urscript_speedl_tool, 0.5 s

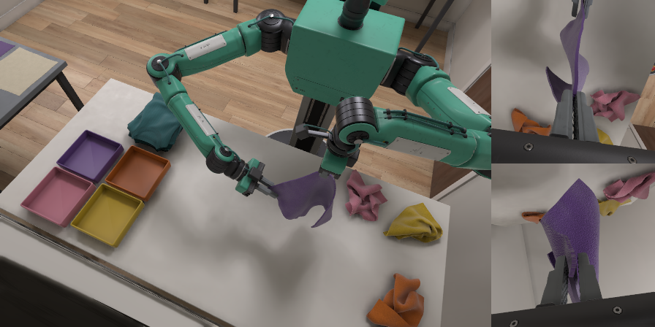R 130 860 394, 86 38 -35, 38 0 92, 13. L 229 647 355, 0 100 0, 39 0 92, 3. Base. Camera 1049, 3 86 50, 100 -4 0

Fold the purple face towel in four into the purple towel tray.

speedl(in_tool([0.000, -0.001, 0.000, -0.01, 0.00, 0.00]), a=5) # right
rq_move(245) # right
speedl(in_tool([0.000, 0.000, 0.000, 0.00, 0.00, 0.00]), a=5) # left
rq_move(247) # left
set_base([0.000, 0.000, 0.000])
